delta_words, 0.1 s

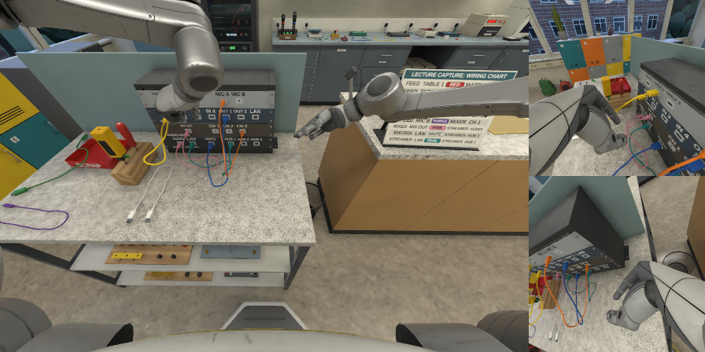R 110 328 472, -85 43 -30, 1 59 81, 11, tips 15 31 134, 17 70 135, 7 47 80, -11 43 71. L -225 271 475, -1 87 50, 100 0 2, 11, tips 15 -31 134, 16 -69 135, 7 -46 76, -11 -43 69. Base. Head 0 48. Camera 1410, 0 75 67, 100 0 0

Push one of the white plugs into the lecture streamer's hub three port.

R right 0 open 1t500500500i500500500m500500500r500500500 L left 38 down 21 near 51 tipnear 4 open 6t500504500i500496500m500499503r500500501 B500500500 E500499
